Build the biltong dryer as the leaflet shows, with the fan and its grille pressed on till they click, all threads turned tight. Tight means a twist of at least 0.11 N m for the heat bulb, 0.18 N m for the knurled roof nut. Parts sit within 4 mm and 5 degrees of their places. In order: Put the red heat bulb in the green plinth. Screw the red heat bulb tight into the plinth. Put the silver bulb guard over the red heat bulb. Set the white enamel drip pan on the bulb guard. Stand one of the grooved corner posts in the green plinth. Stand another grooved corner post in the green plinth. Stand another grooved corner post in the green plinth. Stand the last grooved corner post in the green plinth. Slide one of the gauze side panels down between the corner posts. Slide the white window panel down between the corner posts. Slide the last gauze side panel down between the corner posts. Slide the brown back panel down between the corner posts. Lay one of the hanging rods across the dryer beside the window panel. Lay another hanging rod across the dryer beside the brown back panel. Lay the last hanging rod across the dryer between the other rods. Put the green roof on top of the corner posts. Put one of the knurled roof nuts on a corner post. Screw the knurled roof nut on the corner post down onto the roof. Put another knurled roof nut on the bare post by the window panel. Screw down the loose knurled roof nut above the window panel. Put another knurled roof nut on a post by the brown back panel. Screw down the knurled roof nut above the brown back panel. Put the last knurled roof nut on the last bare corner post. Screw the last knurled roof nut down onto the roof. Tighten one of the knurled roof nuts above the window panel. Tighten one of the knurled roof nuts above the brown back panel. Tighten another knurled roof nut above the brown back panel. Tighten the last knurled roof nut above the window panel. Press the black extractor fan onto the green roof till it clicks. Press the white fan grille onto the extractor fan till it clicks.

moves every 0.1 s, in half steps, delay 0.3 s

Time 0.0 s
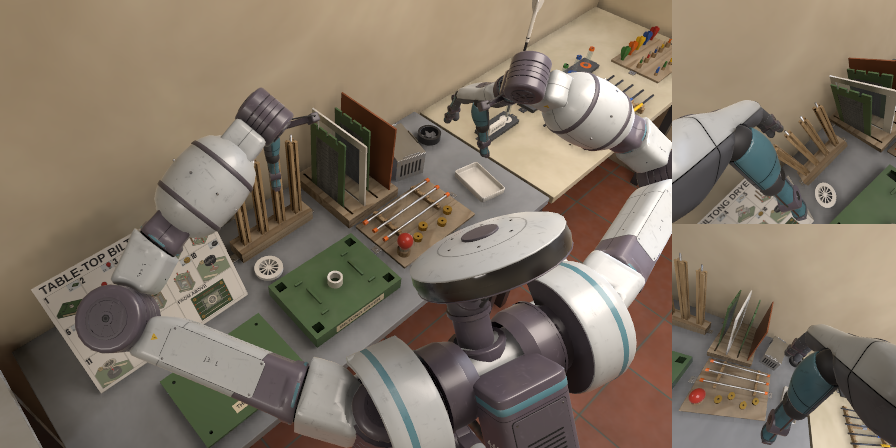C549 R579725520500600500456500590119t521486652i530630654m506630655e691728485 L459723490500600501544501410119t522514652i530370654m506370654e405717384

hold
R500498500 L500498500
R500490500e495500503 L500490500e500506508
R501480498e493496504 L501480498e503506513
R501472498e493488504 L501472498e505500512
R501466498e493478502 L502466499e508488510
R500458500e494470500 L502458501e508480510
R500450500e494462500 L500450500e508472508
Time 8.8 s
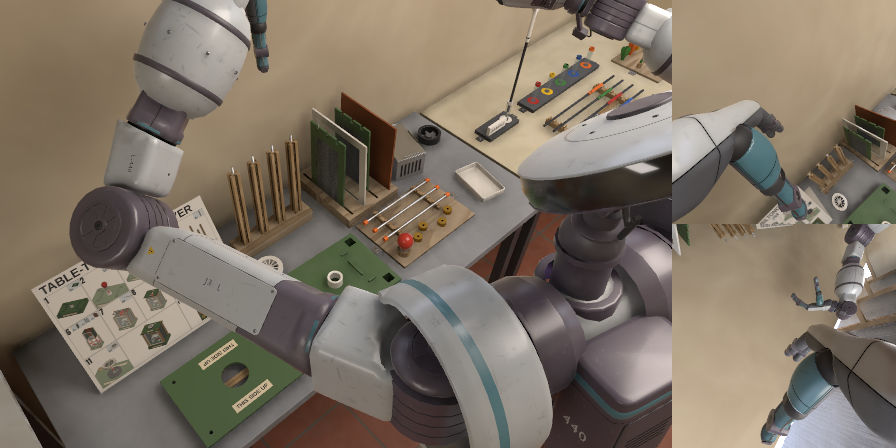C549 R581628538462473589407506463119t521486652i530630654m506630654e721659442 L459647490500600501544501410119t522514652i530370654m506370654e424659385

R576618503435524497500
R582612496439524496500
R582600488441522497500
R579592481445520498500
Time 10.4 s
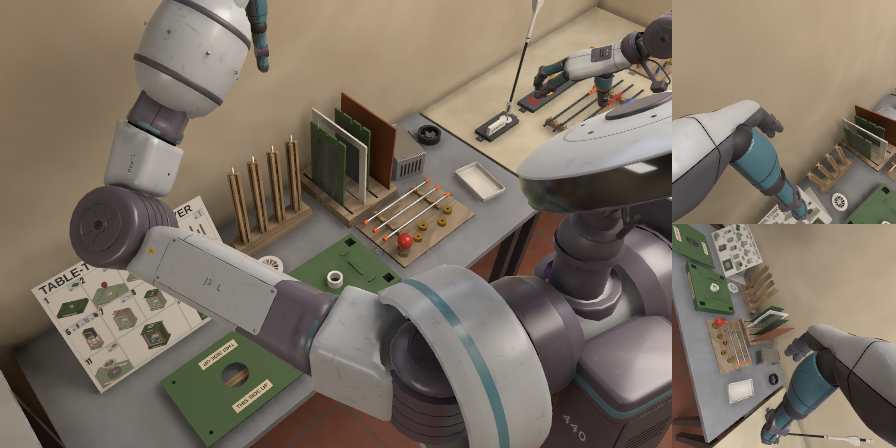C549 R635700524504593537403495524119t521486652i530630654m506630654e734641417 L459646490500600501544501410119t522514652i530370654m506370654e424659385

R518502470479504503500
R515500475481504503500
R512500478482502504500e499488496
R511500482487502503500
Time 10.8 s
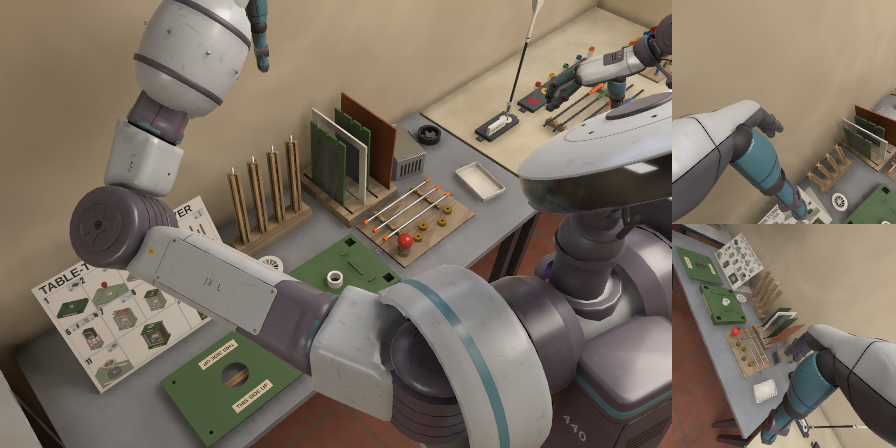C549 R641703515503599516404498530119t521486652i530630654m506630654e734636414 L459646490500600501544501410119t522514652i530370654m506370654e424658385

R508500484489502501500
R505496489493502502500
R504498493495502503500
hold
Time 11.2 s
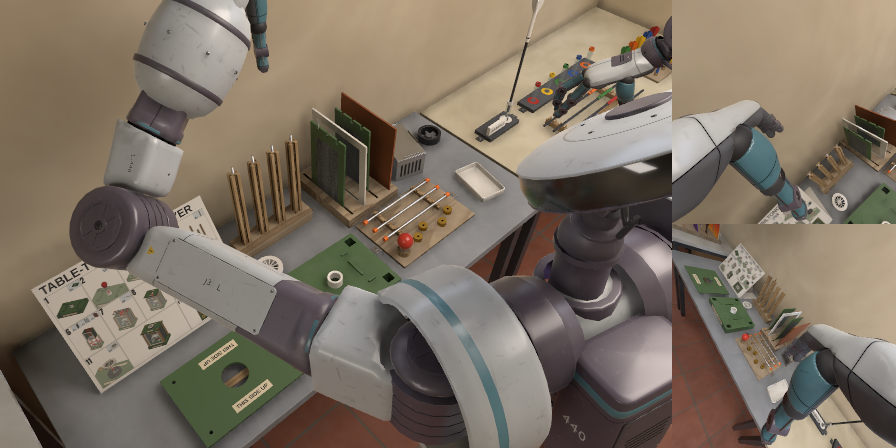C549 R644703509501600504405500531119t521486652i530630654m506630654e734634412 L459647490500600501544501410119t522514652i530370654m506370654e424658385

R501502498498500499500
R500500500
hold
hold
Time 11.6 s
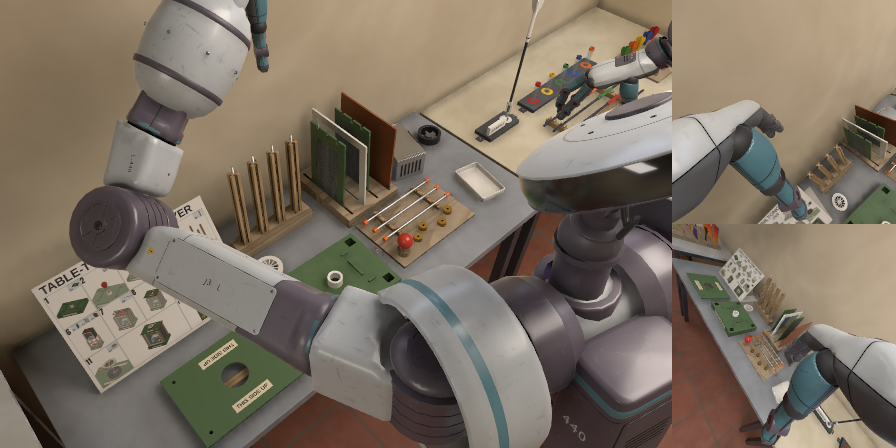C549 R644703507499600501406499533119t521486652i530630654m506630654e734633411 L459646490500600501544501410119t522514652i530370654m506370654e424658385

L495506488500502500500
L486514474500506500500
L474528450500512500500
L462538430501516498500
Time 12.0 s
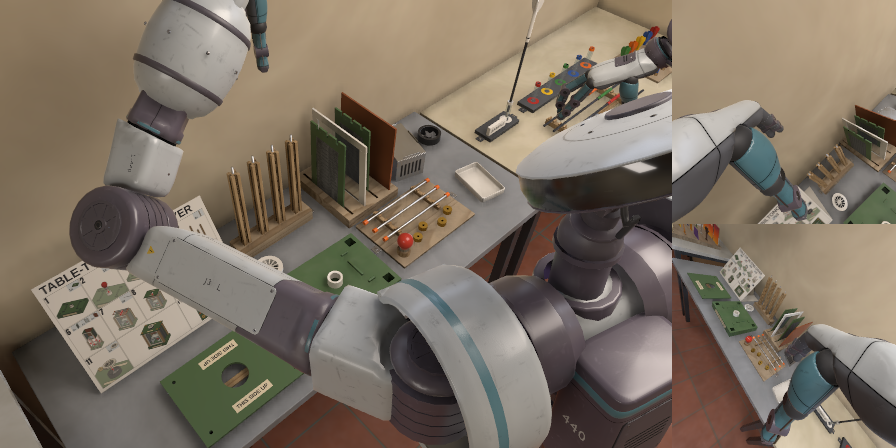C549 R644703507500600500405500533119t521486652i530630654m506630654e734633412 L459646490500600501544501410119t522514652i530370654m506370654e424658385

L453552411499520498500
L448558400499522498500
L445562395498524499500
L445562393500524500500e468528345
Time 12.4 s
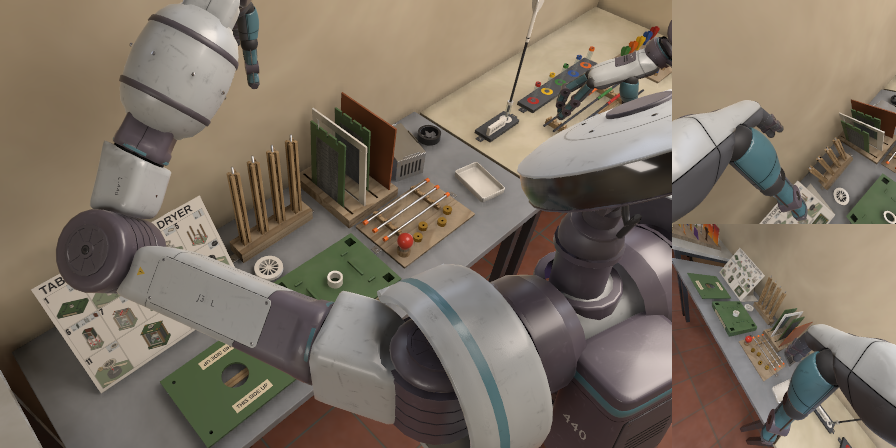C549 R645703508500600500405500533119t521486652i530630654m506630654e734633412 L455651482500600501537501407119t522514652i530370654m506370654e419663375

L445562393499524498500e476516337
L446562391499524498500
L446564391499526498500
L445564393499526498500
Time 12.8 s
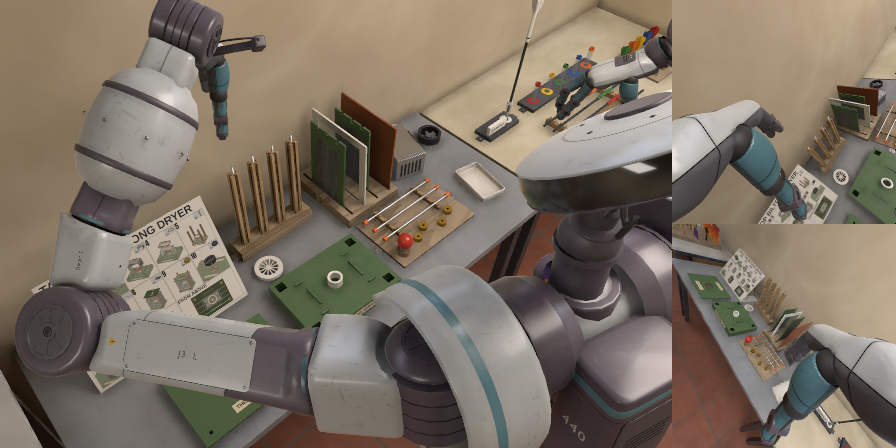C549 R644703507500600500405500533119t521486652i530630654m506630654e734633411 L444664461499600501521501402119t522514652i530370654m506370654e411672347

L443562392499524498500
L443562392498524499500
L444562390500524500500
L445560393501524498500
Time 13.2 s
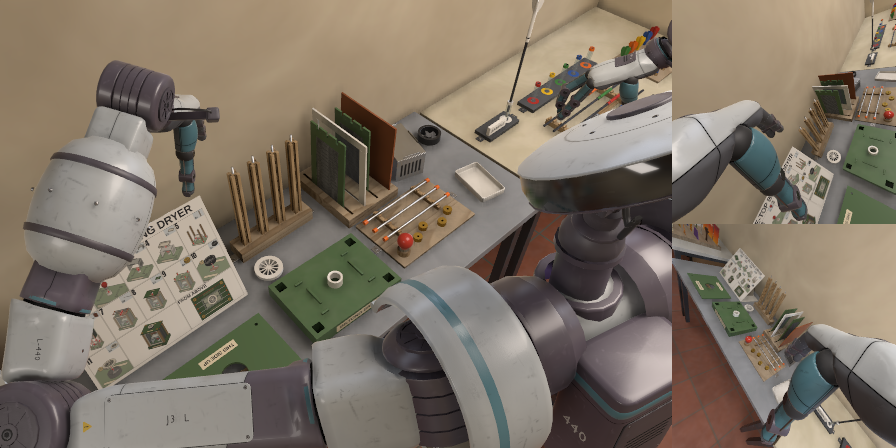C549 R644703507500600500405500533119t521486652i530630654m506630654e734633412 L434676439500600501504501400119t522514652i530370654m506370654e410671313

L445560393501524498500e554388380
L445560395499522498500e552408404
L448558406499520498500
L455538420500518500500
